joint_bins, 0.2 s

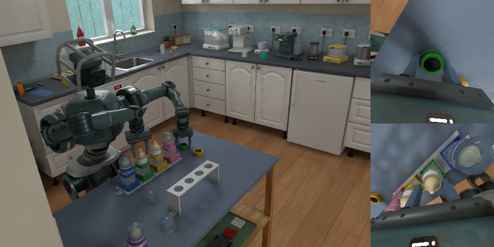R joints 115 6 -98 114 -70 75 132, 284 46 137, 1 0 -100, -47 -88 -1, 52. L joints 109 101 -123 136 78 -84 -21, 260 374 14, -2 -1 -100, 85 53 -2, 58. Torso joints 373. Base. Camera 1288 -745 867, -61 67 -42, 76 65 -6

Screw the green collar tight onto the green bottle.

132 130 134 126 134 133 126 175 131 130 138 131 136 118 128 126 128 128 128 128
